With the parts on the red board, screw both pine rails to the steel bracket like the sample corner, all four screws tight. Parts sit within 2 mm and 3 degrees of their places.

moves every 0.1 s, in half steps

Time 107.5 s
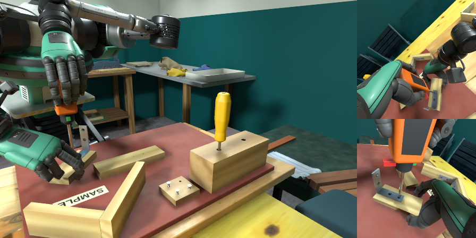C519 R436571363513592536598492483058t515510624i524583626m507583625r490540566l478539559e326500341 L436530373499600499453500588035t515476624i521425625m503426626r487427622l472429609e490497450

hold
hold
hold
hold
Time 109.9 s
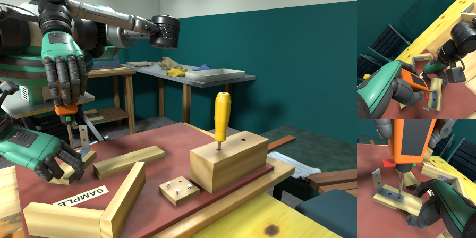C519 R436570363513592536598492483058t515510624i524583626m507583625r490540566l478539559e326500341 L436530373499600499453501588036t515476624i521425625m504426626r487426621l472429609e490497450

hold
hold
hold
R500500500
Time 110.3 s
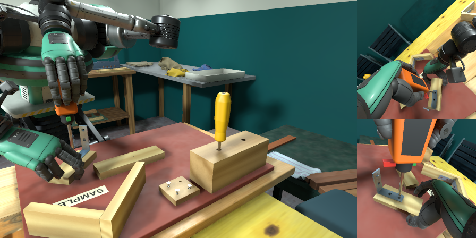C519 R436571363513592536598492483058t515510624i524583626m507583625r490540566l478539559e326500341 L436530373499600499453500588036t515476624i521425625m504426626r487427621l472429609e490497450

hold
hold
hold
hold
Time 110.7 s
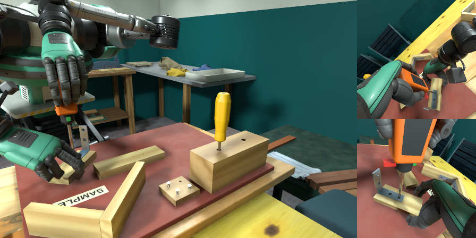C519 R436571363513592536598492483058t515510624i524583626m507583625r490540566l478539559e326500341 L436530373499600499453500588036t515476624i521425625m504426626r487427621l472429609e490497450

hold
hold
hold
hold
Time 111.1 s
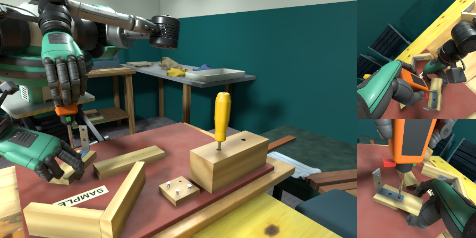C519 R436571363513592536598492483058t515510624i524583626m507583625r490540566l478539559e326500341 L436530373499600499453500588036t515476624i521425625m504426626r487427621l472429609e490497450

L500510500
L500516500
L501522502
L501526502
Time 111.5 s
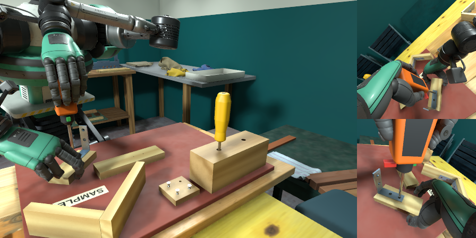C519 R435570363514592536598492483058t515510624i524583626m507583625r490540566l478539559e326500341 L436531373499600498452501588035t515476624i521425625m504426625r487427621l472429609e490498450

L500528500t505457480i500522494m500516495r501505499
L500530500
hold
hold
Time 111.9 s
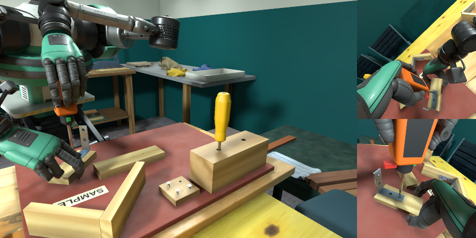C519 R435570363514592536598492483058t515510624i524583626m507583625r490540566l478539559e326500341 L436531373500600498452501588035t517476624i521425625m503427625r487428621l472429609e490498450

L502530499
L502530499
hold
L500530500
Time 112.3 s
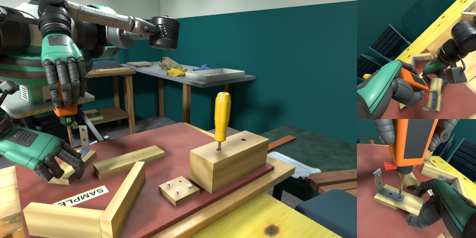C519 R435570363514592536598492483058t515510624i524583626m507583625r490540566l478539559e326500341 L436531373500600498452501588035t518476624i521425625m503427625r487428621l472429609e490498450

hold
hold
L502530499
hold
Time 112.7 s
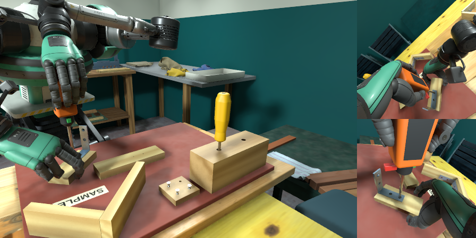C519 R435570363514592536598492483058t515510624i524583626m507583625r490540566l478539559e326500341 L436532373500600498452501588035t518476624i521425625m503427625r487428621l472429609e490498450

hold
L500530500
hold
L501530502
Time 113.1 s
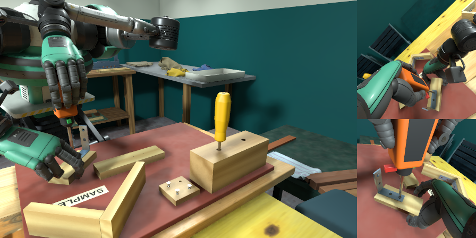C519 R435570363514592536598492483058t515510624i524583626m507583625r490540566l478539559e326500341 L435532373500600498452501588035t519476624i521425625m503427625r487429621l472429609e490498450

hold
hold
L502530499t501458480r500504500
hold
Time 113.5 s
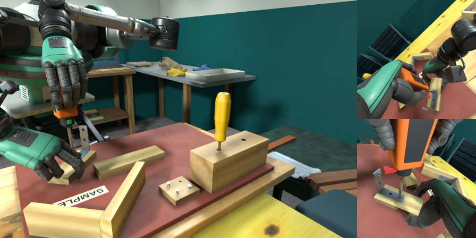C519 R435570363514592536598492483058t515510624i524583626m507583625r490540566l478539559e326500341 L436532373500600498452502588035t520476624i520425625m503428625r487430621l472429609e490499450

L500530500
L500530500t499458481i500523494r501504499
L500530500
L500530500
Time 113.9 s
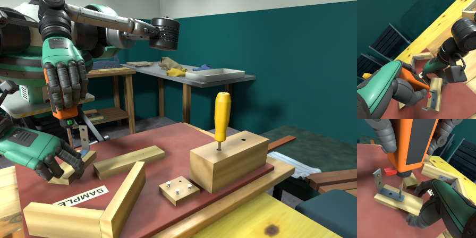C519 R435570363514592536598492483058t515510624i524583626m507583625r490540566l478539559e326500341 L436533373500600498452502588034t523476624i519424625m503429625r488432620l472429609e490499450

hold
L500530500
L500530500
hold
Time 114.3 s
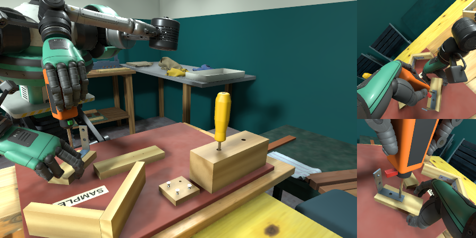C519 R435570363514592536598492483059t515510624i524583626m507583625r490540566l478539559e326500341 L436533373500600498451502587033t526475624i519424625m502430625r488434620l472429609e490499450

L499530503t496458481m502512496r500503500
hold
Rt499502501
Lr500499500
L500528500
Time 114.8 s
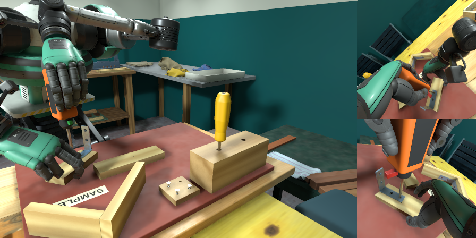C519 R435570363514592536598492483059t515509625i524583626m507583625r490540566l478539559e326500341 L436533373500600498451502587033t526475624i518424625m503430625r488434621l472429609e490499450

L500514500503504503500
L500500500501502502500r500503500
Rt500503500 L500488500
L498480501498502501500
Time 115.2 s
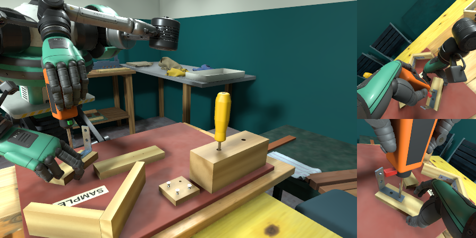C519 R436571363513592536598492483059t515509625i524583626m507583625r490540566l478539559e326500341 L436532373500600498451501587034t525475624i519424625m503429625r488433621l472429609e489499450

Rt500503499 L498480501r500500499
Rt500500499 L498490501498500501500
Rt500499500 Lr500502499
Lr500505499
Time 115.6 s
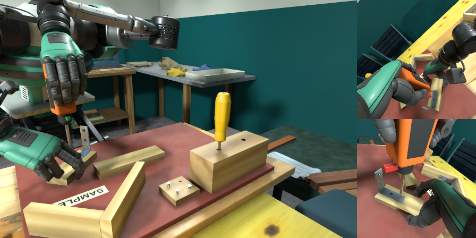C519 R436570363514592536598492483057t515511624i524583626m507583625r490540566l478539559e326500341 L436530373500600497451502587034t524475624i520424625m503428625r488432621l472429609e489498450

Rt500499500
L501498502
L504484501t499458480
L513460500500502500500
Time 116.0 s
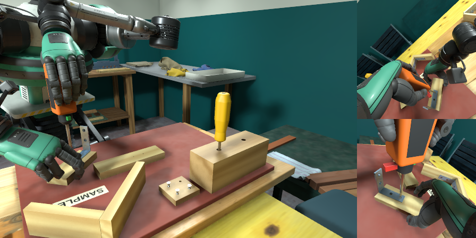C519 R436570363514592536598492483058t515510624i524583626m507583625r490540566l478539559e326500341 L436529373500600497451502587034t524475624i520424625m503428625r487432621l472429609e490497450

L537448495500506500500
L567452491503510501500
L588462485503510501500e527490546
L596470478501510502500e524492543
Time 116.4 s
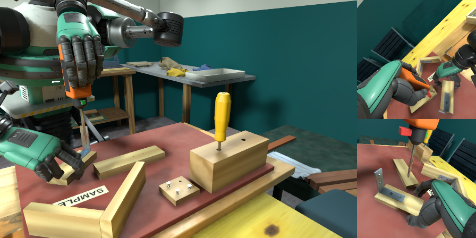C519 R436570363514592536598492483058t515510624i524583626m507583625r490540566l478539559e326500341 L448520371499600499456501590034t525475624i520424625m503428625r487433621l472429609e494495456

L596478472501510502500
L594490464501510502500
L591498459500508500500t500458480m501514495
L590504455500508500500
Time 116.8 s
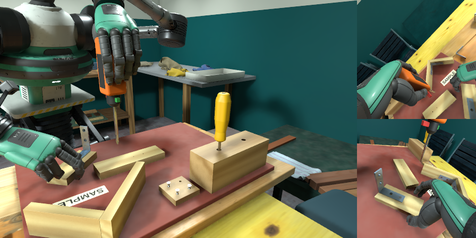C519 R436571363513592536598492483058t515510624i524583626m507583625r490540566l478539559e326500341 L469517364498600500463500593034t525475624i520424625m503429625r487433621l472429609e496496461

L589508453500508500500
L587512452500508500500e492500484
L581520454500506500500r501502500e489500481
L572530457499504498500
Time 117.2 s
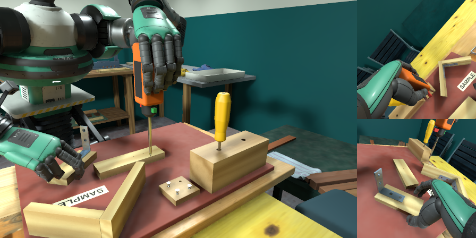C519 R436571363513592536598492483058t515510624i524583626m507583625r490540566l478539559e326500341 L485519355497600501468498595034t525475624i520424625m503429625r488433621l472429609e494496458

L549540470499504498500
L521546488
L503534497
L498514501
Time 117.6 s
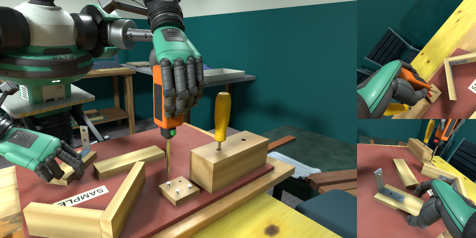C519 R436571363513592536598492483058t515510624i524583626m507583625r490540566l478539559e326500341 L494529350498600501470498595034t525475624i520424625m504429625r488432621l472429609e493500456

hold
hold
L498500501
L499506503t500458480i500523494
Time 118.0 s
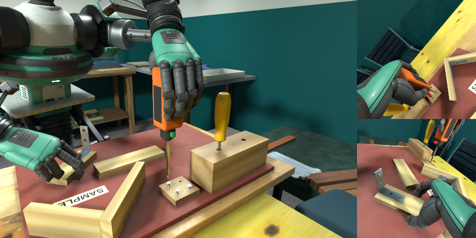C519 R436571363513592536598492483058t515510624i524583626m507583625r490540566l478539559e326500341 L494529350498600501470499595034t525475624i520424625m504429625r488432621l472429609e493501456

L499510503
L499508503
hold
hold
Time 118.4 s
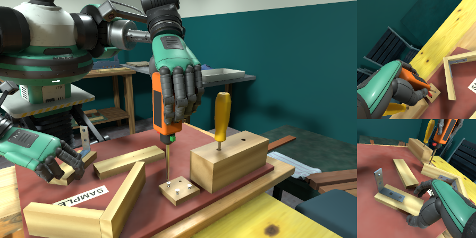C519 R436571363513592536598492483058t515510624i524583626m507583625r490540566l478539559e326500341 L494532351498600501470499595034t526475624i520424625m504429625r488433621l472429609e493502457

hold
L500496500
L502496499
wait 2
Lt501459480r500501499
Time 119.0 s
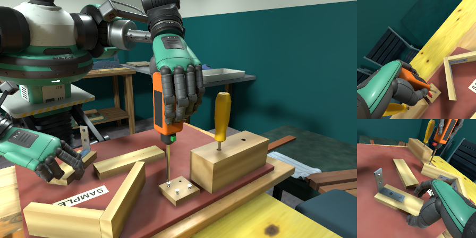C519 R436571363513592536598492483058t515510624i524583626m507583625r490540566l478539559e326500341 L494531350498600501470499595034t526475624i520424625m504429625r488433621l472429609e493502456

hold
Lt500459481r500502499
Lr500505499
hold
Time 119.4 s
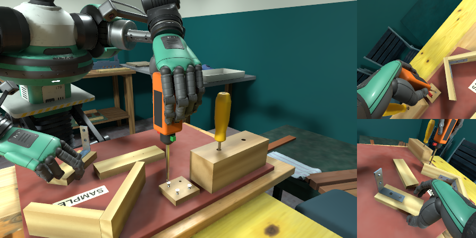C519 R436571363513592536598492483058t515510624i524583626m507583625r490540566l478539559e326500341 L494531350498600501470499595033t527475624i520424625m504429625r488434621l472429609e493502456

Lr500503499
Lr500499500
L501496504
L503498503r500502499
Lr500504499
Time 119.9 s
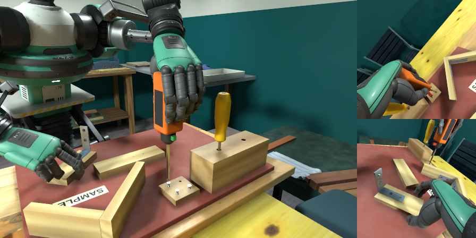C519 R436571363513592536598492483058t515510624i524583626m507583625r490540566l478539559e326500341 L495531351498600501470499595033t527475623i519424625m504429625r488433621l472429609e494502457

hold
hold
Lr500501500
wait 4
L501498502
hold
L500500500
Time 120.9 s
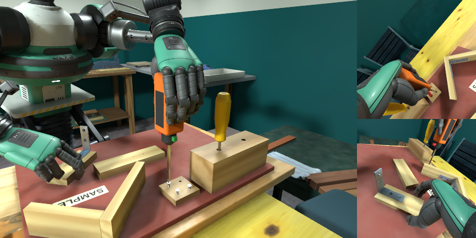C519 R436571363513592536598492483058t515510624i524583626m507583625r490540566l478539559e326500341 L495532351498600501470499595033t527475623i519424625m504429625r488434621l472429609e494502457

L500500500
hold
hold
hold
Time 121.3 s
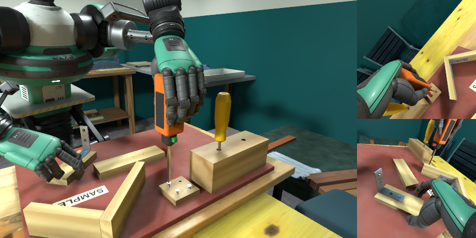C519 R436571363513592536598492483058t515510624i524583626m507583625r490540566l478539559e326500341 L495532351498600501470499595033t527475623i519424625m504429625r488434621l472429609e494502457

L498498501
hold
hold
Lt498459481r501501500
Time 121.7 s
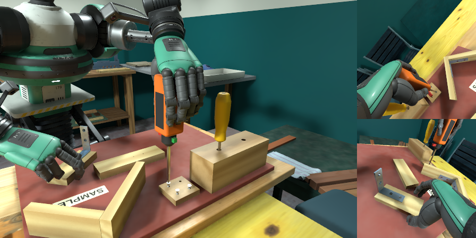C519 R436571363513592536598492483058t515510624i524583626m507583625r490540566l478539559e326500341 L495532351498600501470499595033t527475623i519424625m504429625r488434621l472429609e494502457

hold
hold
L500484500
L499466503
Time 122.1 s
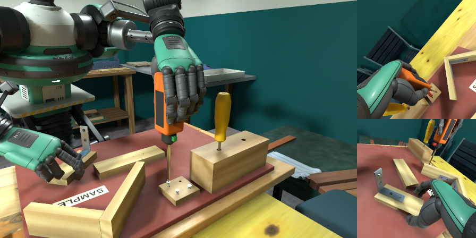C519 R436571363513592536598492483058t515510624i524583626m507583625r490540566l478539559e326500341 L495531351498600501470499595033t527475624i519424625m504429625r489433621l472429609e493502457

L491448505
L479440512
L451438524500498500500e506468506
L430442536e510470516
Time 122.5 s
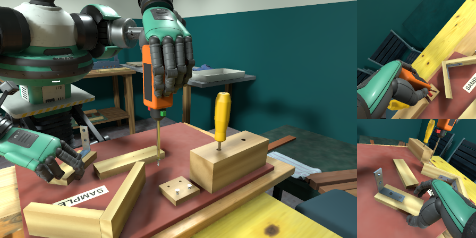C519 R436571363513592536598492483058t515510624i524583626m507583625r490540566l478539559e326500341 L488519354498600500469499595033t527475624i519424625m504429625r489433621l472429609e494497457

L420448543502498499500e507474514
L416450545502498499500e503476509
L412460546e502480506
L409476547502498499500e501486504
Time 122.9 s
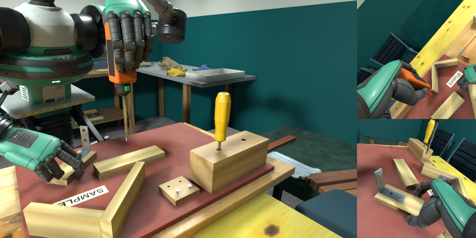C519 R436571363513592536598492483058t515510624i524583626m507583625r490540566l478539559e326500341 L470510364499600501468499595033t527475624i519424625m504429625r489433621l472429609e495492460

L407492548e501494502
L406510546502498499500e496496495
L408526546e495502491
L412536544501498502500e497512491
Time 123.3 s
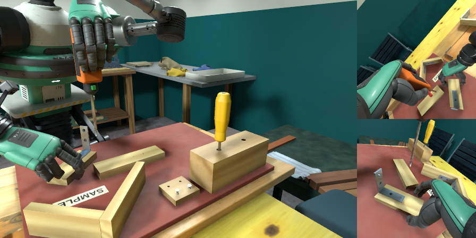C519 R436571363514592536598492483058t515510624i524583626m507583625r490540566l478539559e326500341 L451514373500600501466499594033t527475624i519424625m504429625r489433621l472429609e495491459

L421548541e496516489
L434552534502498499500
L459552523
L483546510
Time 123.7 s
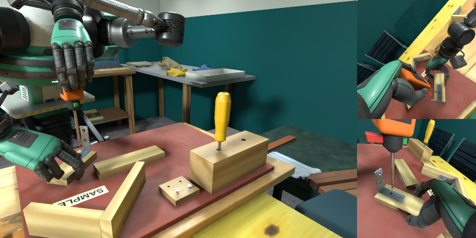C519 R436571363514592536598492483058t515510624i524583626m507583625r490540566l478539559e326500341 L439525379500600501465499594033t527475624i519424625m504429625r489433621l472429609e494495457

L497526503501500502500
L500508500
L500498500
hold
hold
